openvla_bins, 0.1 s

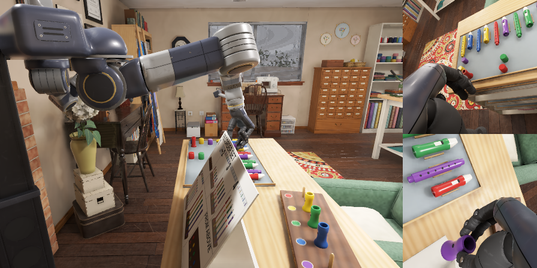R 119 40 902, -32 95 -5, 81 30 51, 18, tips 15 28 124, 24 62 125, 6 61 126, -10 43 56, -22 41 51. L -295 -166 1138, 1 96 29, -90 13 -42, 49, tips 15 -15 124, 24 -79 125, 6 -79 125, -10 -40 66, -22 -39 59. Base. Camera 496, -1 -96 -29

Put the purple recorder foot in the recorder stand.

139 131 110 132 117 132 9 128 128 128 128 127 128 128 128 128 128 128 128 128 128 128 128 128 128 128 128 128 132 128 128 128 128 128 128 128 128 128 128 128 128 128 128 128 128 128 128
